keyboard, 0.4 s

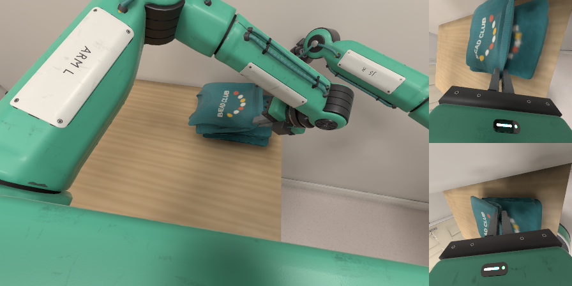R 155 442 543, -58 79 20, 78 61 -13, 7. L 129 442 379, -49 74 46, 78 61 -14, 7. Base. Camera 557, 0 82 57, 100 0 0

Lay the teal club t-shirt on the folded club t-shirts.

R> d11 f12 s2 i1 j2 x2 L> d11 f12 s2 j3 x1
